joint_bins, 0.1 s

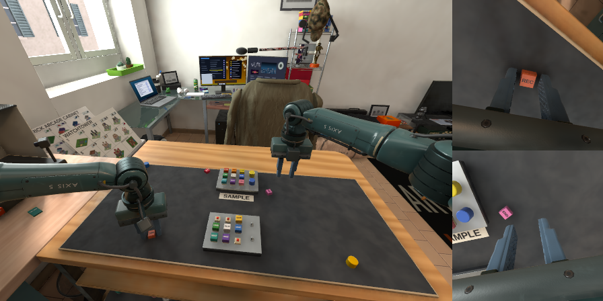R joints 90 23 -90 59 -90 90 40, 598 -175 106, 0 0 -100, -8 -100 0, 30. L joints 93 51 -110 109 -94 73 -104, 426 223 23, -1 0 -100, -30 95 1, 30. Torso joints 363. Base. Camera 119 3 492, 84 3 -53, 3 -100 0

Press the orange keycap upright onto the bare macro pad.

128 128 128 128 128 128 128 69 128 128 128 128 128 128 128 0 128 128 128 128
